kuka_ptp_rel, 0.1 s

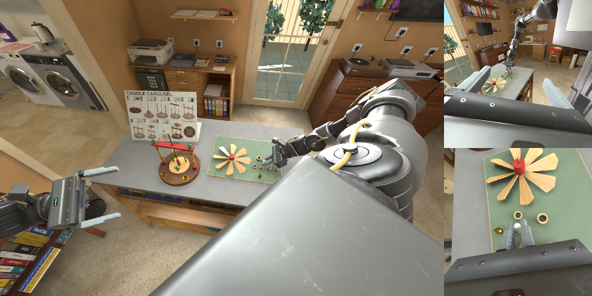R joints 53 85 -119 95 9 16 -123, 345 -526 64, 48 43 -76, 66 -75 -1, 13. L joints 60 43 -70 106 -34 45 -142, 427 53 368, -37 -93 -7, -88 37 -29, 110. Torso joints 925. Base. Head -39 50. Camera 110 -49 757, 50 -41 -76, -64 -77 0

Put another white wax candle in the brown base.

R: PTP_REL {A1 0.85, A2 1.19, A3 0.79, A4 1.17, A5 -1.79, A6 -0.06, A7 -0.33}
R: GRIP(8.8)
L: PTP_REL {A1 0.01, A2 -0.03, A3 -0.01, A4 -0.05, A5 -0.01, A6 0.01, A7 -0.01}
